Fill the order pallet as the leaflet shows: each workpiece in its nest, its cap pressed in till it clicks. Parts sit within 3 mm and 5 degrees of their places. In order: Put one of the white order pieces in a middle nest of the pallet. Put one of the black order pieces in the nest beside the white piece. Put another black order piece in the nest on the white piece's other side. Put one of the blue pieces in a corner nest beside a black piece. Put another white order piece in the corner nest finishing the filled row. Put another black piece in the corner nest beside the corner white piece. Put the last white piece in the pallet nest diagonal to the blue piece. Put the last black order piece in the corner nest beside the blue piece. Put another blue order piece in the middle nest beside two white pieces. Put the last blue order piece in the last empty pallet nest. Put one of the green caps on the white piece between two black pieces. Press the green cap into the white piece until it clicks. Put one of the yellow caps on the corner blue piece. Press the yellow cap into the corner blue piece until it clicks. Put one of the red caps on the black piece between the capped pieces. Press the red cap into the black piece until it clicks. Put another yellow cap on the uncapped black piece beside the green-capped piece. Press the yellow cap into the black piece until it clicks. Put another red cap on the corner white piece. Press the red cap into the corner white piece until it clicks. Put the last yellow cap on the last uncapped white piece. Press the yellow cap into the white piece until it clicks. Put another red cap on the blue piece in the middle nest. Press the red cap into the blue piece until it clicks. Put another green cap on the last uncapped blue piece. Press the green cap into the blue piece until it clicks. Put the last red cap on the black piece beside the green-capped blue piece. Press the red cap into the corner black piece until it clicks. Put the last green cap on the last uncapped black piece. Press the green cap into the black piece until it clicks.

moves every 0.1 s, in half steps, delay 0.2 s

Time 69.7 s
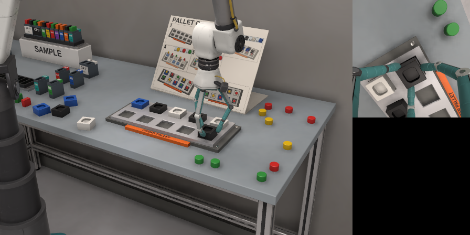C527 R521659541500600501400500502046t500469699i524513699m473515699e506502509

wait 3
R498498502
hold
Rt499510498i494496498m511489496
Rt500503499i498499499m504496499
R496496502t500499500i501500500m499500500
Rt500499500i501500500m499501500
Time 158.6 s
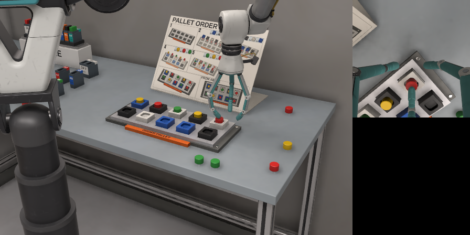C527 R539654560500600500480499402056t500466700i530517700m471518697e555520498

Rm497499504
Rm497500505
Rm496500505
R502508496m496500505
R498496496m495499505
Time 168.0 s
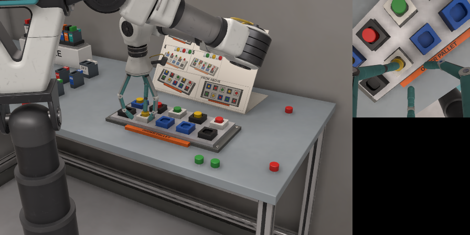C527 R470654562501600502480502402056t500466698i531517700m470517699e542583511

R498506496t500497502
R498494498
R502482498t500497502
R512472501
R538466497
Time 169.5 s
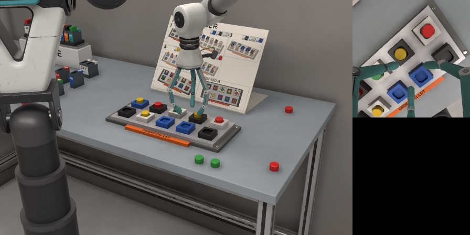C527 R511649559500600499480499402057t500465700i531517700m470517700e554523505

R647496521
R644498529
R640498536
R635498546
R632498554
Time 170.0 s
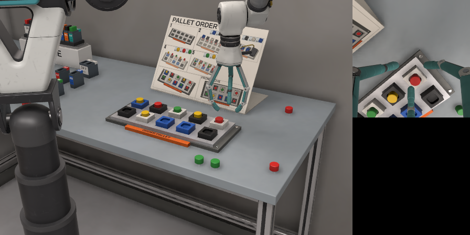C527 R544648564500600499480499402057t500465700i531517700m470517700e552512501

R630498562
R628498566
R627498569
R627498569
R624506565
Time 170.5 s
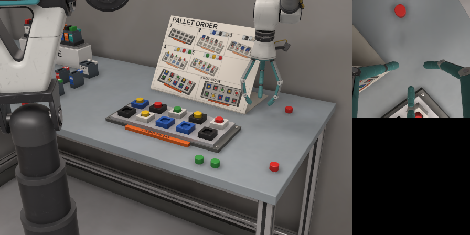C527 R571648577500600500480499402057t500465700i531517700m470517700e555528502

R618518559
R597536547
R562550533e452618585
R529550520
R508534507
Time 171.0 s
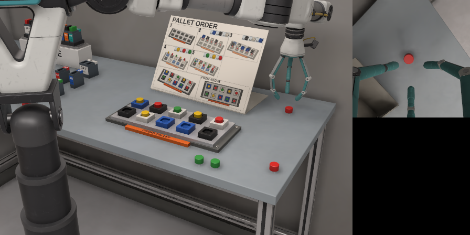C527 R594652588499600500480500402057t500465700i531517700m470517700e553556508

hold
hold
hold
hold
R494522498t500503500i498499500m502500500
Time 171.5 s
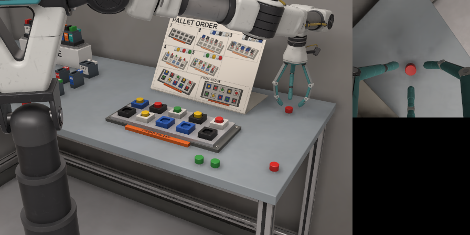C527 R596658590500600500480500402057t500465700i531517700m470517700e549564515

R494544498t500508500i493496500m507497500
R492544497t500513500i489494500m511494500
Rt500513500i489494500m510494500
R496506496t500513500i489494500m510494500
Rt500506500i490495500m510494500
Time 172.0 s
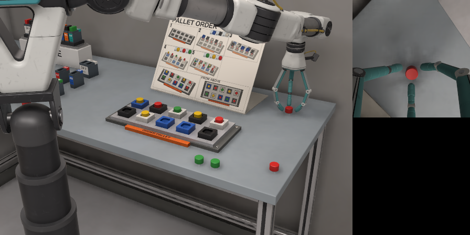C527 R596664591500600500480500402033t500478700i520512700m480512700e547568517

Rt500506500i495497500m504497500
Rt500505498i496497498m503498498
Rt500509497i491494496m509495496
Rt500510496i489493495m511494495
Rt500509497
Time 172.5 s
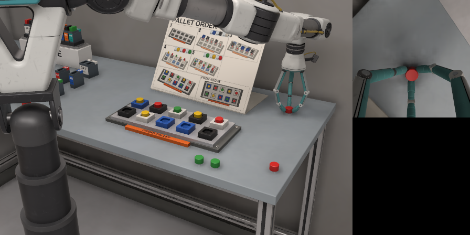C527 R596664591500600500480500402022t500484700i515509700m484510700e547568518

R496492496m511493496
R496476496
R494456494
R481428487
R462408477
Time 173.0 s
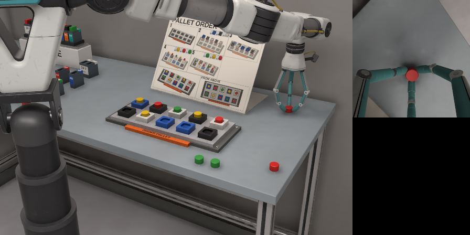C527 R596662591501600500480500402021t500485699i515509699m484510699e547567517

R431410463e543398427
R399428451e541352433
R374456439
R362478434
R361492430
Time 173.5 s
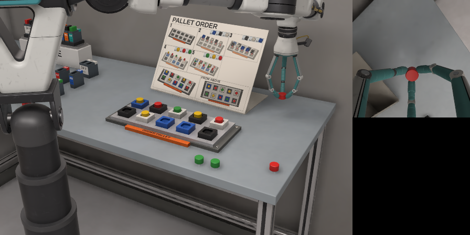C527 R583648585502600500481501402021t500485699i515509699m484510699e556542504

R361496432
R362498438e488414497
R360498444e488434503
R359498450e490456505
R357498455
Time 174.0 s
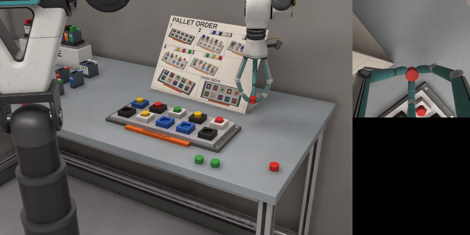C527 R555647572502600500480500402021t500485699i515509699m484510699e554518502

R356498461
R356496467
R354496473i489494496m510493497
R351498475
R351500479
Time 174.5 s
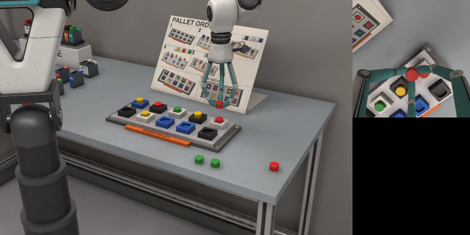C527 R530647565501600500480500402021t500485699i515509699m484510699e553514503

R353502481498500502500
R357506485
R367512486
R394522490
R424530494
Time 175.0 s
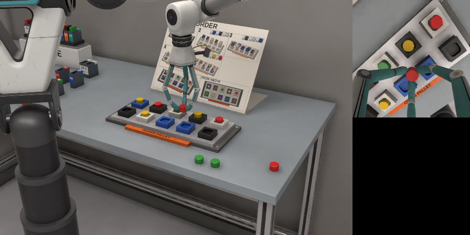C527 R497648561500600499480499402021t500485699i515509699m484510699e556543503

R456526497
R476516498
R490506497
R496500498502500500500
hold
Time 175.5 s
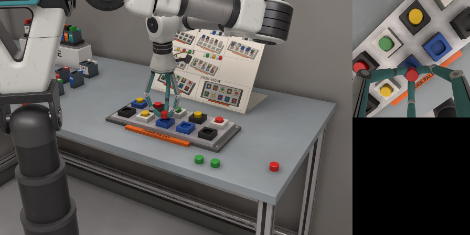C527 R488653561500600499480499402021t500485699i515509699m484510699e552565502

hold
R496498498
R498500500
R500502502
R500506502
R500512502
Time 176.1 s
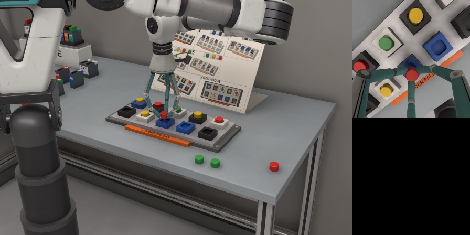C527 R488653561500600500480500402021t500485699i515509699m484510699e552564502

R498516500
R498514500
R498510498
Rt500508498i490493496m512493496
hold
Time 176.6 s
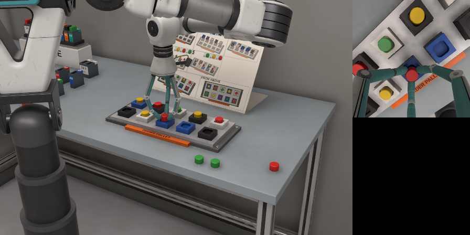C527 R488656561500600500480500402021t500485699i515509699m484510699e552566502

hold
Rt500506498i492495497m509494497
R498496498t500502499i497498499m503498499
Rt500499500i500501500m499500500
R498494498t500499500i501501500m499501500
R496494498t500499500i501501500m498501500
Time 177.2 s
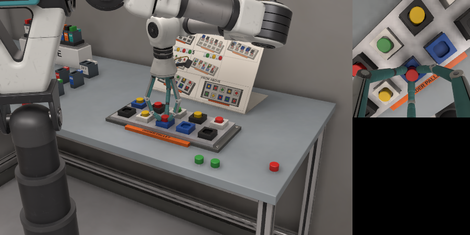C527 R488656561500600500480500402022t500484700i516509699m484510699e552566502

R496490500t500498500i502501500m498501500
R494482502t500494500i504502500m496502500
R490474505t500489500i509505500m492505500
R470476520t500485500i512507500m488507500
R451486533i509505500m491505500
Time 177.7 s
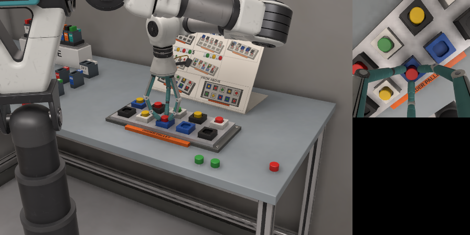C527 R488654561500600500480500402032t500478700i519512700m480512700e552566502

R454500531m496502500
R470512520
R487518507
R496522500
R498520498
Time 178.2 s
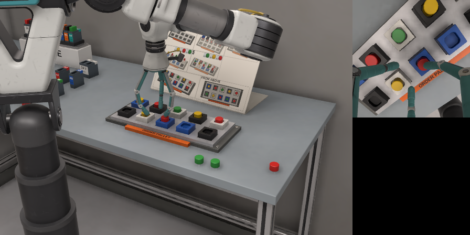C527 R482653566500600499480499402057t500465700i530518699m470518700e547577506

hold
Ri501500502
Ri501500503
hold
Ri502500504
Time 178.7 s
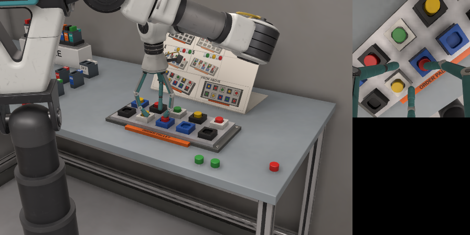C527 R482654566501600499480499402056t500465700i530517697m470518700e546578507

R496506498
R498494498
R498480498i502500504
R500462498i502501503
R498442496
R498428496i499500499
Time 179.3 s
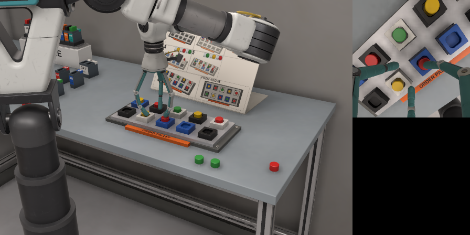C527 R482652566500600499480499402058t500465700i532518702m470518700e547577507

R496436498i499500498
R496458498i499500498
R498480498
hold
hold
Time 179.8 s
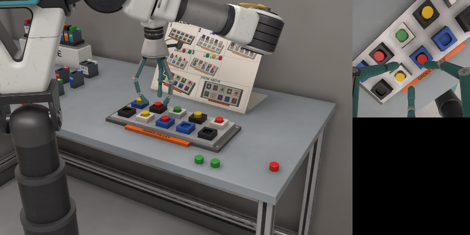C527 R482642566500600500480500402057t500465700i530518700m470518700e548572508

hold
hold
hold
R496498500
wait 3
B500501500
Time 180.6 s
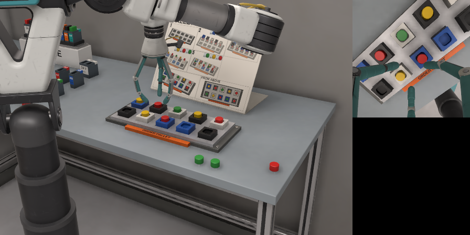C527 R482642566500600500480500402057t500465700i530518700m470518700e548572508

B497509500
R496498498 B491523500
B487536501
B486541501
B488535500
B492520500
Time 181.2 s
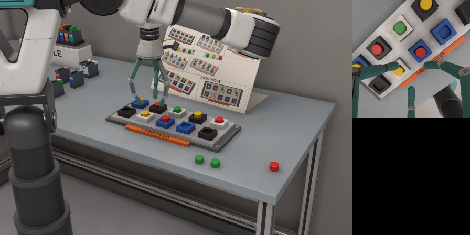C527 R473642561499600500480500402057t500465700i530518700m470518700e536574504

hold
hold
hold
hold
hold
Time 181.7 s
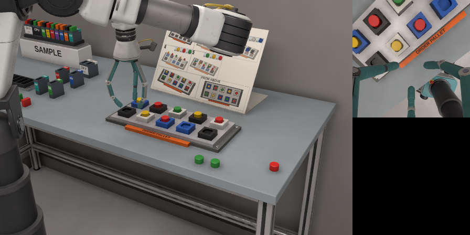C527 R465642558500600500480500402057t500465700i530518700m470518700e532571499

hold
hold
hold
hold
hold
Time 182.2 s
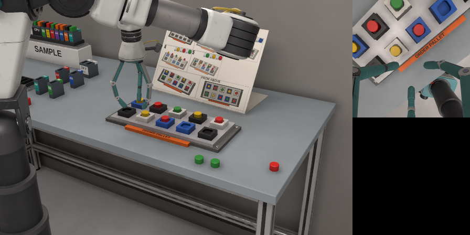C527 R465642558500600500480500402057t500465700i530518700m470518700e531572500

R513502485500508500500
R526506472500516500500
R541508457500520500500
R552510448500520500500
R552510446500516500500
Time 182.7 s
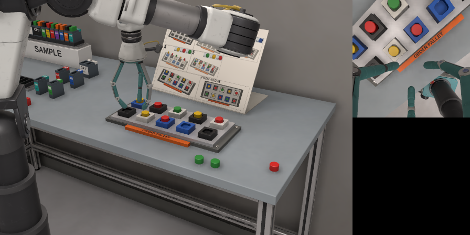C527 R467643556500600500475500403057t500465700i530518700m470518700e535565497

R557514440500516500500e510238523
R565516431500518500500e484238533
R580520418500522500500
R597520407500526500500
R604520400500528500500
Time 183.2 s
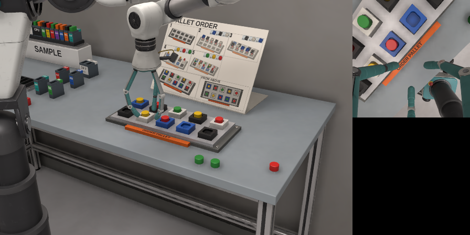C527 R480646544500600500464500407057t500465700i530518700m470518700e537521498

R606522398500528500500
R604524398500528500500
R604528399500526500500
R595530405500526500500
R576534423500526500500
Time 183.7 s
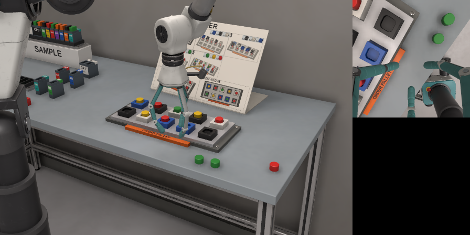C527 R500651524500600500447500415057t500465700i530518700m470518700e531499495

R552530444500524500500
R526522468
hold
hold
hold
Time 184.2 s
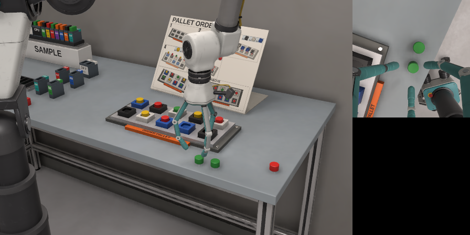C527 R514657512499600500434499425057t500465700i530518700m470518700e531498494

hold
hold
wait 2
R490500497
hold
hold
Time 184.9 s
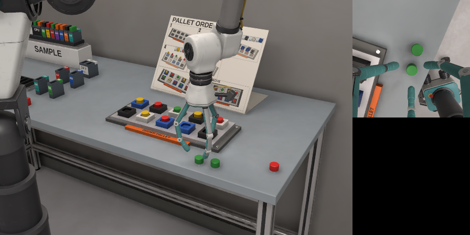C527 R514657512500600500434499425057t500465700i530518700m470518700e531498494

hold
hold
R494524498t500506500i495497500m505497500
R494546498t500512500i490494500m510494500
R494546498500502498500t500513500i489494500m511494500
R496528498t500513500i489494500m511494500
